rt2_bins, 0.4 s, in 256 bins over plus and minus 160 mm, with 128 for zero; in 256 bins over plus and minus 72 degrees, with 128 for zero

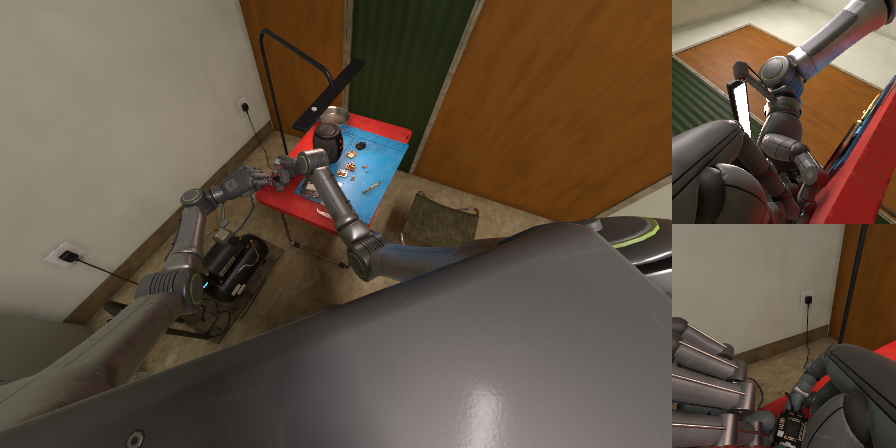R 742 0 3, 3 55 -84, 100 -4 0, 19, tips 20 30 128, 21 80 130, 8 54 74, -12 51 67, -26 50 61. L 728 17 26, 36 -76 -54, 16 62 -77, 0, tips 10 -59 144, 22 -55 146, 7 -53 78, -12 -50 69, -26 -49 63. Camera 119 -22 654, 49 -18 -85, -33 -94 0

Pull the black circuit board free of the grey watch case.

0 126 122 133 128 128 128 203 128 126 128 128 131 128 128 127 130 128 127 130 127 128 129 128 128 128 128 128 128 255 125 148 137 126 108 139 128 126 125 128 127 125 127 127 125
